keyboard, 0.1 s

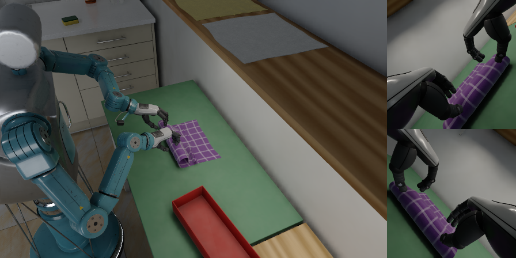R -84 851 826, 32 92 24, 73 -40 55, 28, tips 15 25 125, 21 68 125, 4 68 125. L -137 852 951, 40 91 6, -91 41 -12, 28, tips 15 -25 124, 21 -69 125, 4 -68 125. Base. Camera 938, 1 68 74, 100 -1 0

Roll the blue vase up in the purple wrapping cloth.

R> a4 f2 i1 l1 L> a3 f2 s2 l1
